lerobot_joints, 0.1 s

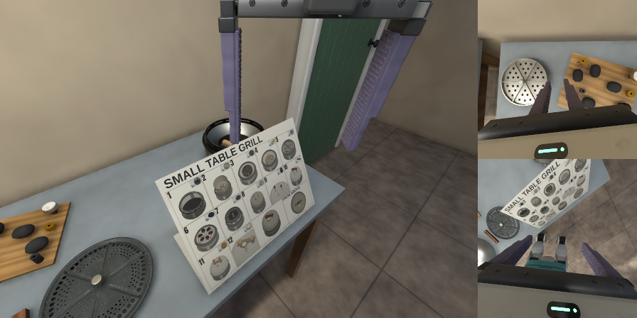R joints 138 16 -99 86 -44 98 -110, 371 -35 418, 0 0 -100, 0 -100 0, 128. L joints 125 112 -112 76 68 -76 19, 266 800 125, 23 30 -92, 80 -60 1, 33. Torso joints 331. Base. Camera 155 9 551, 77 8 -63, 10 -99 0
{"right_j1.pos": 137.9, "right_j2.pos": 15.9, "right_j3.pos": -99.0, "right_j4.pos": 86.0, "right_j5.pos": -44.5, "right_j6.pos": 98.4, "right_j7.pos": -110.2, "right_grip.pos": 100, "left_j1.pos": 125.1, "left_j2.pos": 112.3, "left_j3.pos": -112.3, "left_j4.pos": 75.8, "left_j5.pos": 68.2, "left_j6.pos": -75.6, "left_j7.pos": 19.1, "left_grip.pos": 26, "t1.pos": 331.5, "forward.pos": 0.0, "left.pos": 0.0, "turn_left.pos": 0.0}

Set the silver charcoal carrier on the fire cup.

{"right_j1.pos": 137.9, "right_j2.pos": 15.8, "right_j3.pos": -99.1, "right_j4.pos": 86.0, "right_j5.pos": -44.5, "right_j6.pos": 98.3, "right_j7.pos": -110.2, "right_grip.pos": 100, "left_j1.pos": 127.0, "left_j2.pos": 112.8, "left_j3.pos": -115.7, "left_j4.pos": 67.9, "left_j5.pos": 63.9, "left_j6.pos": -69.6, "left_j7.pos": 23.9, "left_grip.pos": 26, "t1.pos": 332.0, "forward.pos": -0.2, "left.pos": 0.0, "turn_left.pos": 0.0}
